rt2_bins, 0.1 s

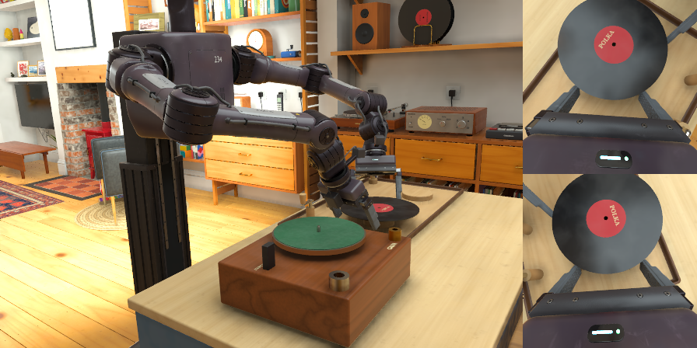R 526 44 805, 18 47 -87, 94 -35 0, 110. L 523 218 806, 19 -45 -87, -93 -38 -1, 110. Base. Camera 904 -1000 1202, -51 82 -24, 85 52 -5

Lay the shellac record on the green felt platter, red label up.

0 128 128 135 128 128 128 1 128 128 135 128 128 128 0 128 128 128
